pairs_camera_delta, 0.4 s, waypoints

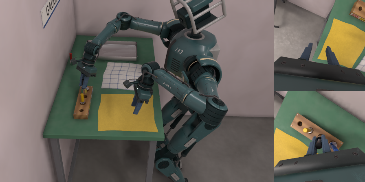R -292 -32 1547, -29 89 36, -72 -45 53, 15. L -8 75 1283, -31 78 54, -17 -61 78, 44. Base. Camera 1037, 5 -80 -60

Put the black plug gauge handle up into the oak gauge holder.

R: position x=-2 y=+16 z=+12 grip=-15 | L: position x=+0 y=+0 z=+0 | base forward=+0 left=+0 turn_left=+0.0
